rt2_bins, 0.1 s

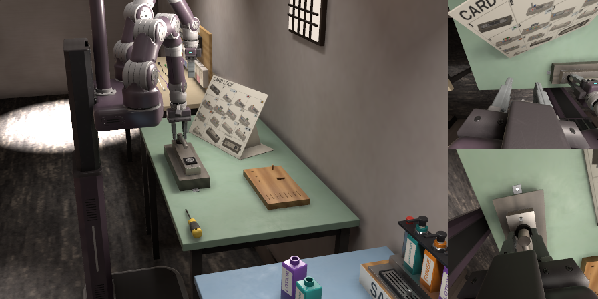R 241 109 107, 1 0 -100, 100 0 1, 34. L 347 354 313, 0 0 -100, -22 -97 1, 46. Base. Camera -131 -2069 938, 23 90 -38, 97 -25 0

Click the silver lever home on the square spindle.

0 128 128 129 128 128 128 149 128 128 128 128 128 128 131 128 128 128
